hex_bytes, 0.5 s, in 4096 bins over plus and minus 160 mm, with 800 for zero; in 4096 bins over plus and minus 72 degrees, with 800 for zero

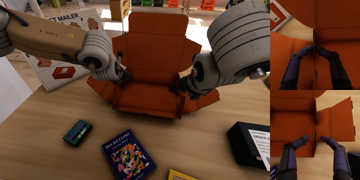R 175 333 328, 11 83 55, 98 0 -19, 30, tips 0 -24 146, 0 23 146. L -51 381 480, 14 69 71, 98 0 -19, 0, tips 0 4 145, 0 -9 146. Base. Head 9 44. Camera 445, 0 70 72, 100 0 0

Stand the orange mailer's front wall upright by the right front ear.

73780991E800800800C1C800800800800800800800800800800800800FFF80080080080080F7F3800800800800800
